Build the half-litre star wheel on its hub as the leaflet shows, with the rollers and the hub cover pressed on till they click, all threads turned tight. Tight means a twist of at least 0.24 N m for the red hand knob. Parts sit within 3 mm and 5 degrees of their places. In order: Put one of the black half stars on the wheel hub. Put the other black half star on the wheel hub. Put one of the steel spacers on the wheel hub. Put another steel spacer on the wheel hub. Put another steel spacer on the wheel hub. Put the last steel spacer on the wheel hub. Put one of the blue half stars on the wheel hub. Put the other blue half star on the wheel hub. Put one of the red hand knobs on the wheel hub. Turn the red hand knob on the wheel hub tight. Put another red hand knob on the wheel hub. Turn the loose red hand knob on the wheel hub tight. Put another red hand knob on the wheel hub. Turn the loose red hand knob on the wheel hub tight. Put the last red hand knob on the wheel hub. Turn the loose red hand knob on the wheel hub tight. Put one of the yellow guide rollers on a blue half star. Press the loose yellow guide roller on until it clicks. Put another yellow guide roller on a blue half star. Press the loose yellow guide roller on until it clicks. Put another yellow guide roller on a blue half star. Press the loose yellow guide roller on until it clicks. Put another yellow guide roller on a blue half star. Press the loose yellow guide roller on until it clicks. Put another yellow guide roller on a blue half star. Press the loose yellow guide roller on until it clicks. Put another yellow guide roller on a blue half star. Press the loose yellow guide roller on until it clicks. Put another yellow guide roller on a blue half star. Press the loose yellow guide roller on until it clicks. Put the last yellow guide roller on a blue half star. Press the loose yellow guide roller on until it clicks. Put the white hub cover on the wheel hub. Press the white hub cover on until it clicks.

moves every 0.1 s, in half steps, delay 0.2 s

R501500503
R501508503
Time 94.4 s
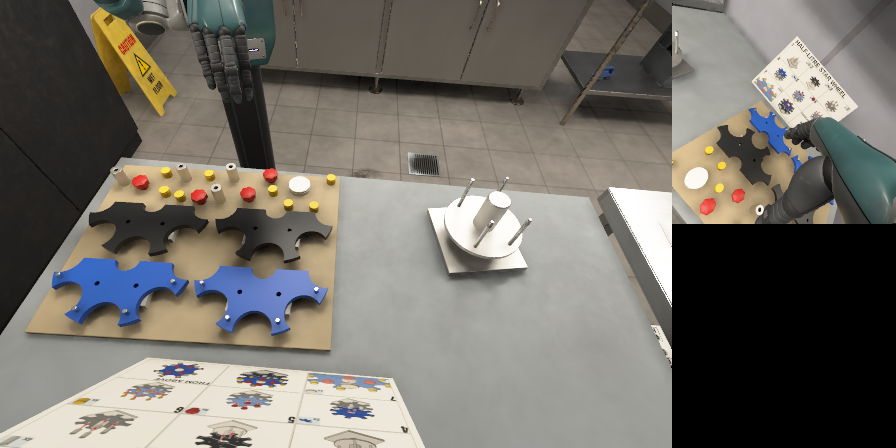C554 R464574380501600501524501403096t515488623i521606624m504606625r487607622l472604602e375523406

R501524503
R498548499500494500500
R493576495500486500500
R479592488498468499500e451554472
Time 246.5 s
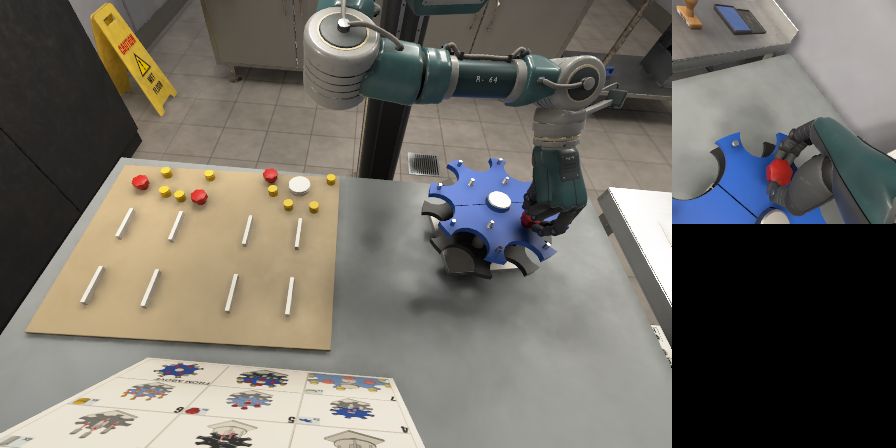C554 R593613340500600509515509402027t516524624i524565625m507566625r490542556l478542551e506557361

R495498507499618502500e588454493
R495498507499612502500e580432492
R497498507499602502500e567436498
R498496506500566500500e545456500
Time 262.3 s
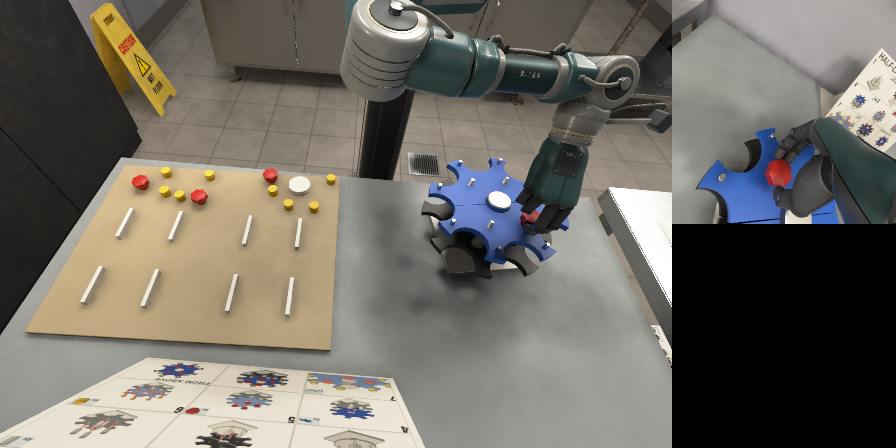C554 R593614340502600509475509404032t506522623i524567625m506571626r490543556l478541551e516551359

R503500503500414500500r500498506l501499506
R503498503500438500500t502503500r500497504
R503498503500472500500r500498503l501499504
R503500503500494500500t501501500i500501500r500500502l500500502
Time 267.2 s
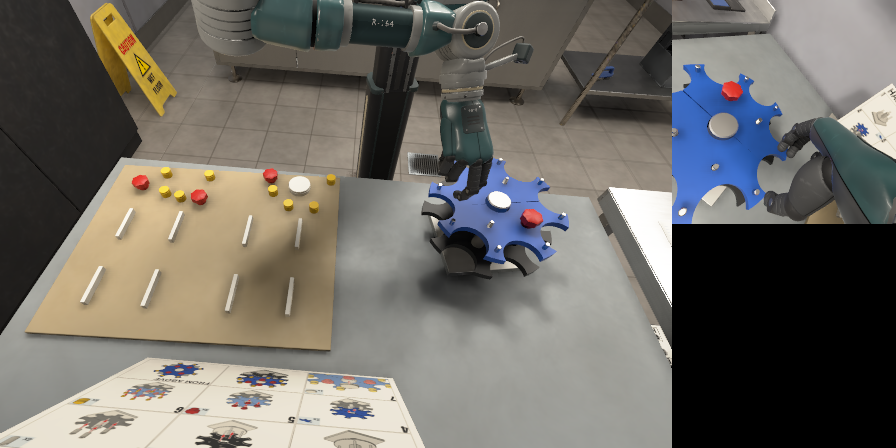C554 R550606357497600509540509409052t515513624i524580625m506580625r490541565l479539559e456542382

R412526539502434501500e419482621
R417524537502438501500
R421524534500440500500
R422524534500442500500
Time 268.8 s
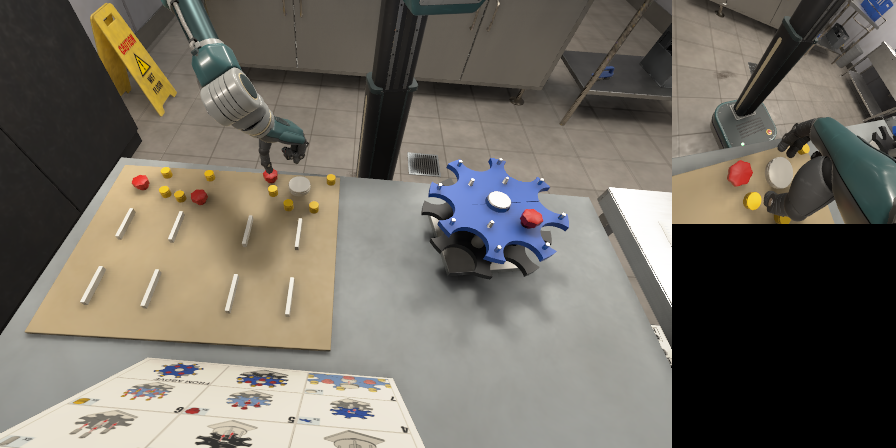C554 R473631390495600494571508569052t515513624i524580625m506580625r490540566l479539559e431537433

R492516503499492502500
hold
hold
R504502501t500501500
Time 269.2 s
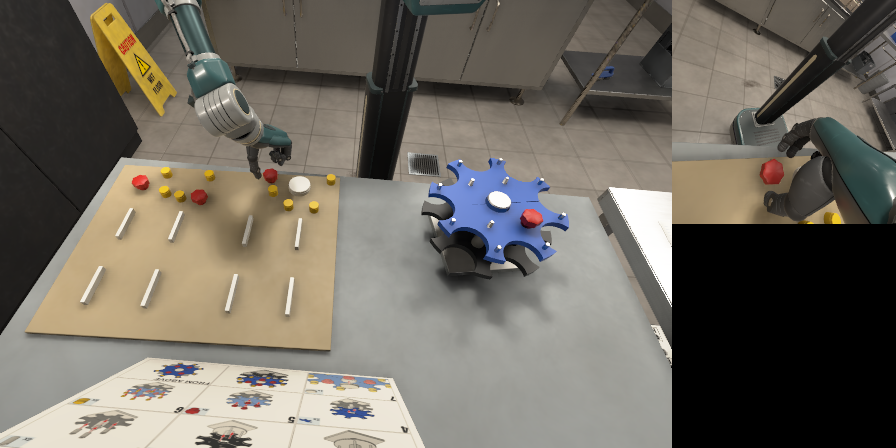C554 R466637393495600493558509581052t515513624i524580625m506580625r490540566l479539559e431538431

R506512502t500505500i500495500m500495500
R505524504
R505526504t500505500m500495500
R504522501t500504500i500496500m500495500
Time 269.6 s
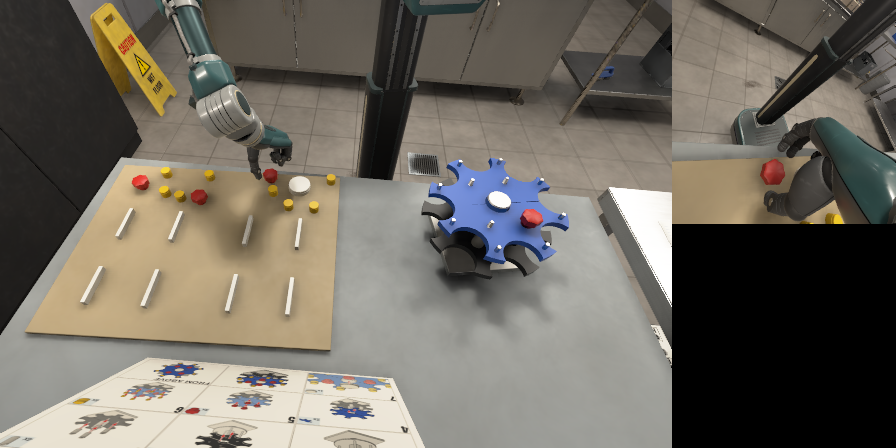C554 R466639394495600493558509581047t515515624i524577625m506578625r490540566l479539559e432538429

Rt500504500i500496500m500495500
R501504503t500504500i500496500m500495500
Rt500504500i500496500m500495500
Rt500504500i500496500m500495500
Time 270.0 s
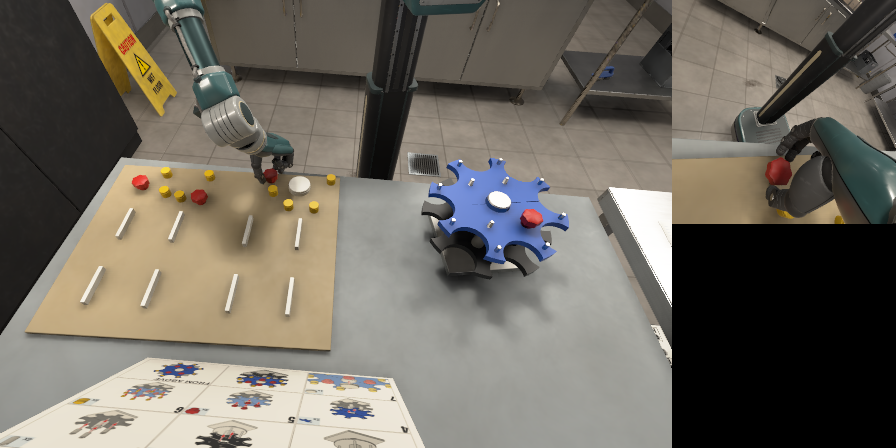C554 R467643394495600493558509581037t515520624i524573625m506572625r490540566l479539559e432539427

Rt500504500i500496500m500495500
Rt500499500i500496500m500501500
Ri500496500m500501500
Rt500505499i499500500m500497499
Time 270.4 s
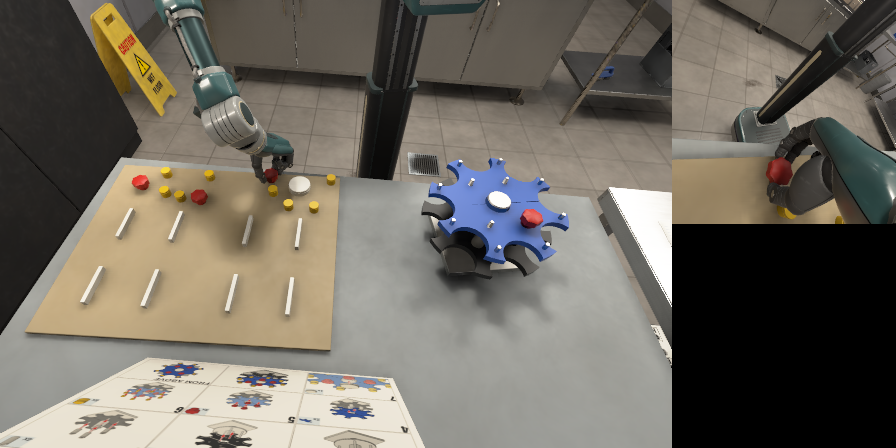C554 R467643394495600493558509581030t515523625i524568625m506567626r490540566l479539559e432539427

Rt501514497i499498499m500493498r500501498l500500498
R502496501t501515497i499497499r500500497l501500497
R502482501t501514497i500495499m500493498
R506466500t501514497i500494499r500500497l501501497
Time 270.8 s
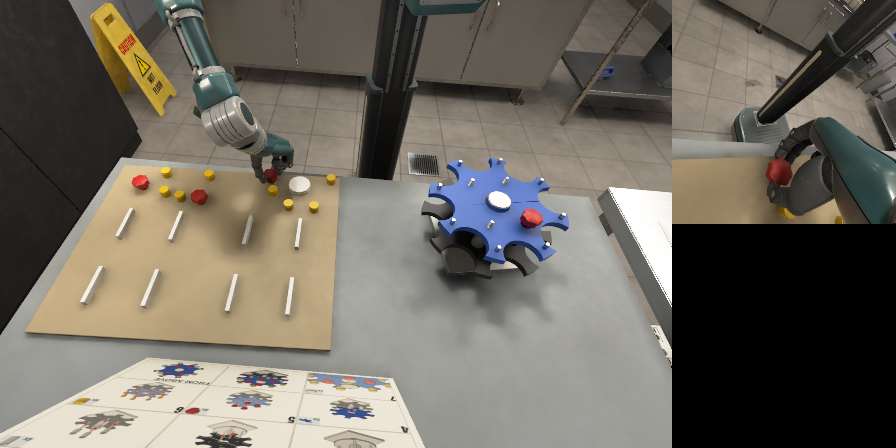C554 R466643394495600493558509581029t515523624i523567625m506567625r490540565l479539559e432539427

R524448494500496500500i499493498m500492497r500500497
R548434482500490500500t501514497l500500498
R581434463500484500500t501515496m499491497r500500497l500500498
R606442447502480501500t501516496l500500498
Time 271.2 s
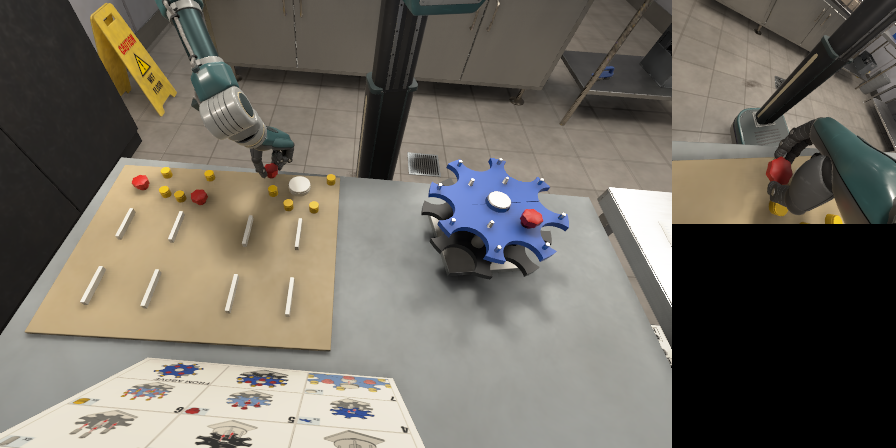C554 R468637393495600493557509582027t515525624i524567625m507567625r490540561l479540555e432538430

R622452438502478501500t501518495i499492498m499490497r500501497l500501498
R627456437500476500500t501520495i499491498m500490496l500501498e544504375
R628460440500476500500e556494371
R627460437497476501500t501519495r499501499l500501499e571490371
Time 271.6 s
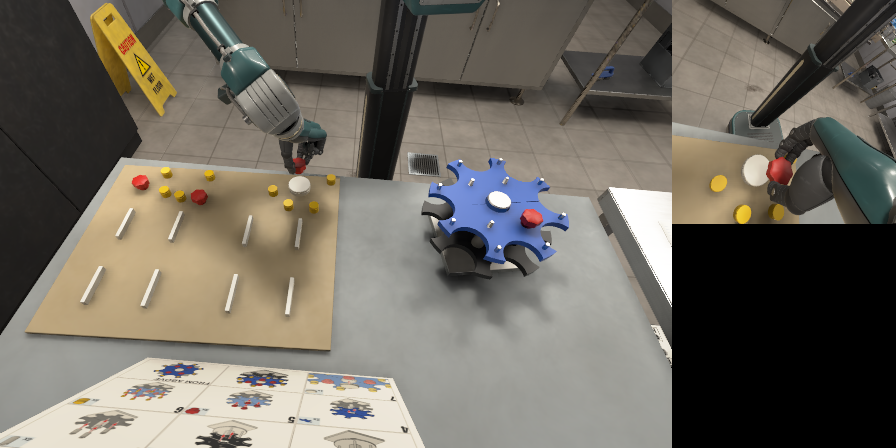C554 R488625383496600493546508589027t515525624i523567625m506567625r491540558l479540553e435540416

R628464440500476500500e583496378
R628464440500476500500e596494385
R630464441500476500500r500501499
R630464441498476499500
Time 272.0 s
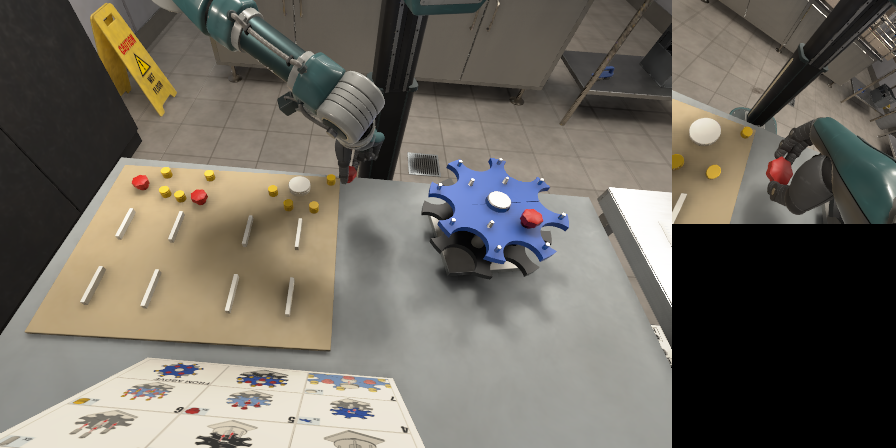C554 R514617369497600492530509595027t515525624i524567625m506566625r490542557l478541551e450539389

R630466441499476497500
R628470440499474497500e631490428
R628470440500474500500
R626472439498476499500
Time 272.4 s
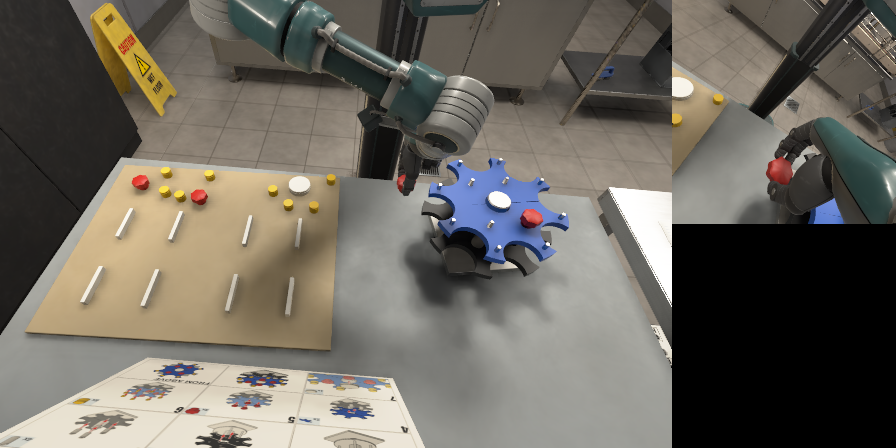C554 R541610356498600492513508599027t515525624i524567625m506566625r490542556l478541551e474538369

R614480448498480499500
R593490459498482499500e614502482
R561504474498488499500
R531516486498494499500
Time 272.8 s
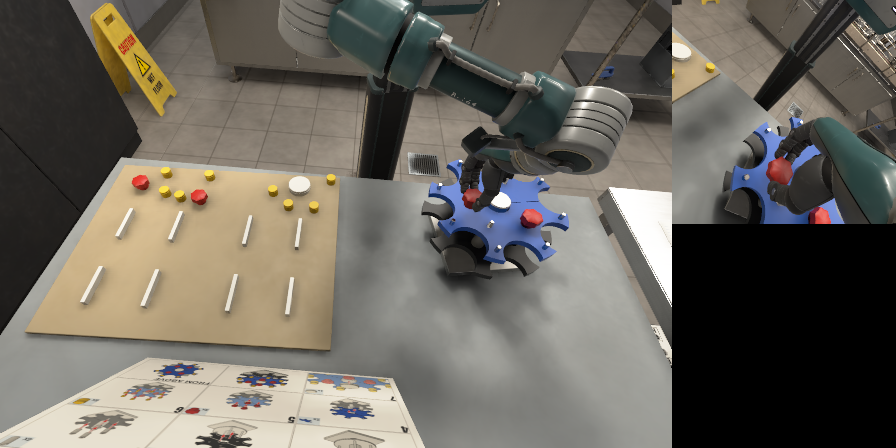C554 R566605343500600492496508600027t515525624i524567625m506566625r490542556l478541551e502538359

R510514497
R502504501
hold
hold
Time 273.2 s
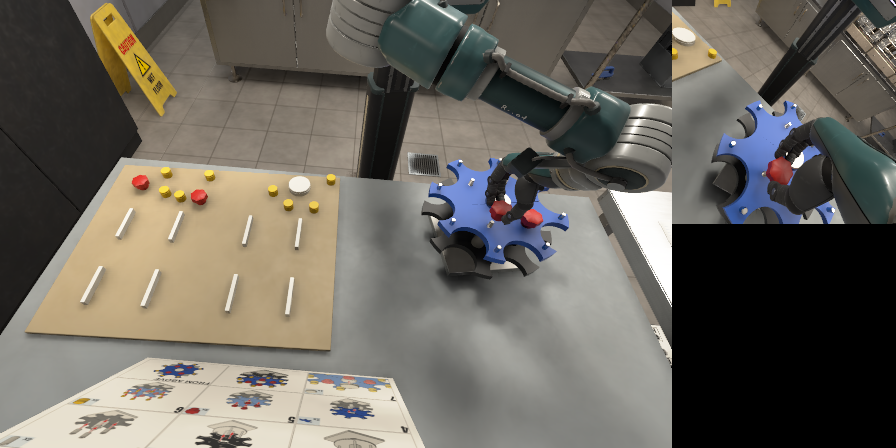C554 R575607339501600492490508599027t515525624i524567625m506566625r490542556l478541551e513539358

R501504503499500504500
R497510501498500506500
R499512502
R501510503
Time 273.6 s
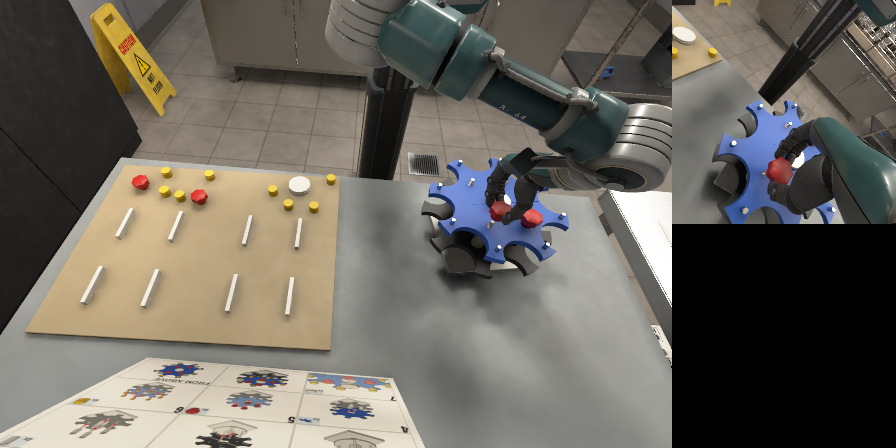C554 R574608339500600491490509599027t515525624i524567625m506566625r490542556l478541551e514539358

R501510503
R501510503
R501510503
R501510503
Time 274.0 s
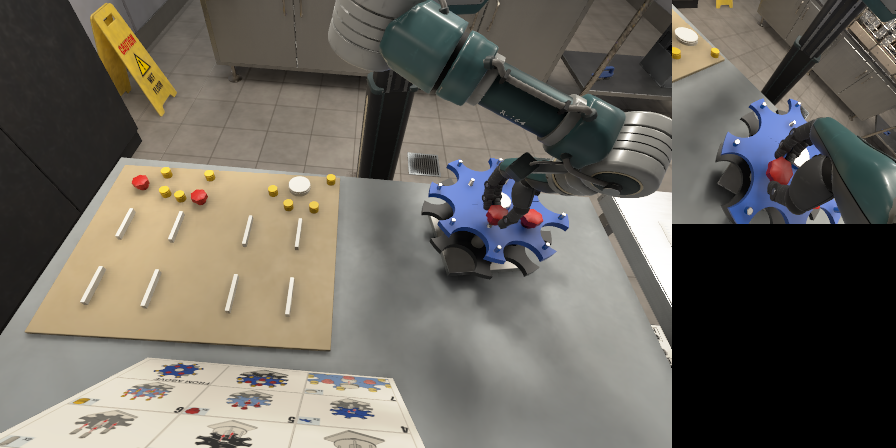C554 R574610339499600491490509599027t515525624i524567625m506566625r490542556l478541551e514540358

R501510503
R501512503
R502508501
hold
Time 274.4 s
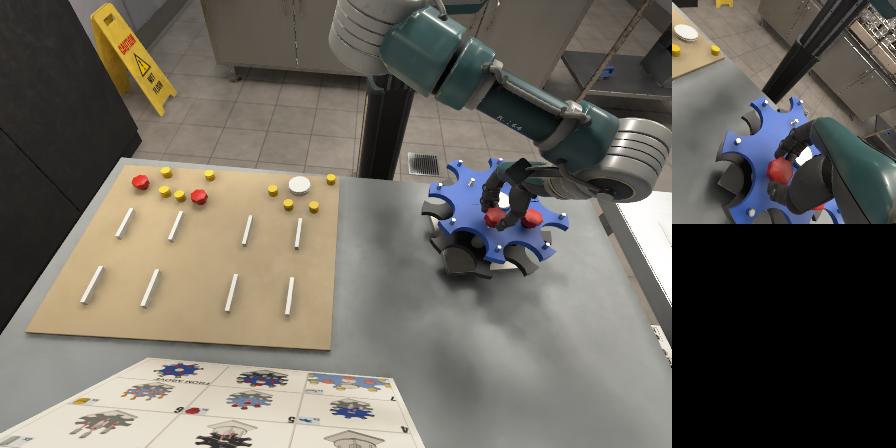C554 R574612339499600491490509599027t515525624i524567625m506567625r490542556l478541551e515542358

hold
hold
R501498503499532497500t500520494i499490497m500488496r500501500
R503500503500566496500t501521494e452502503
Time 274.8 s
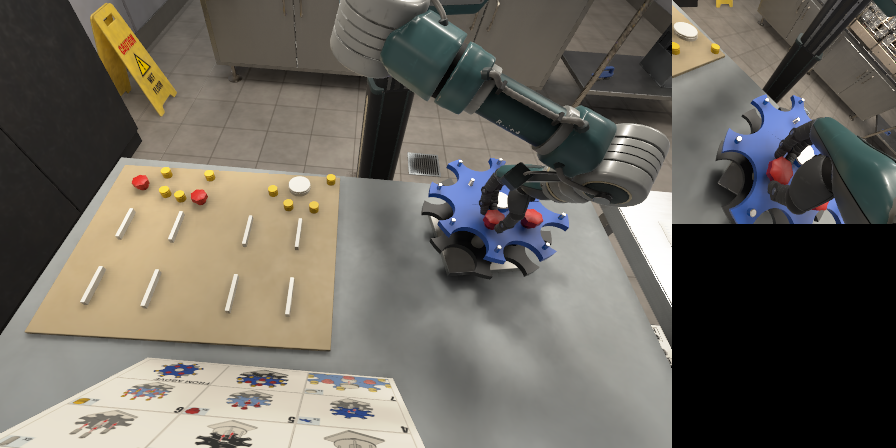C554 R574613339499600491490509599027t515525624i524567625m506567625r490542556l478541551e515542358

R503500503500592496500i498490497
R504500501499604497500e426498508
R504500500501612498500
R504500500500614500500e421486517
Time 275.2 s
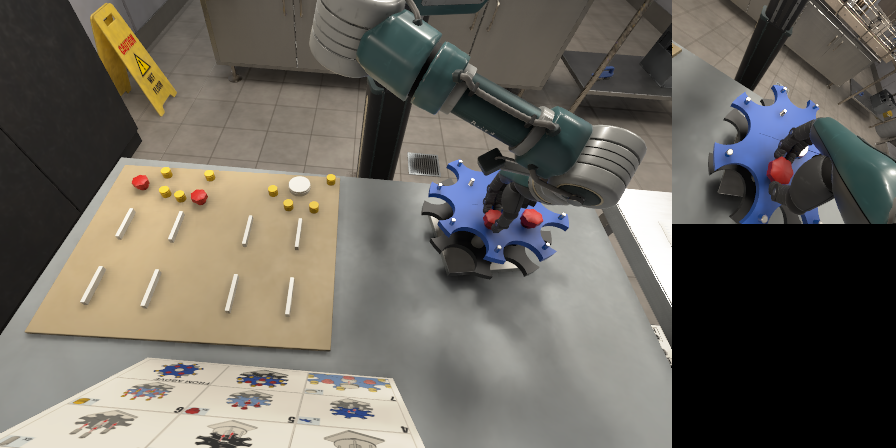C554 R574614339497600491528509595026t514525624i524566625m506567625r490543556l478541551e506543358

R503500499498614499500
R503500499498610499500e440460518
R501500498499596497500e463444513
R501500496498580499500
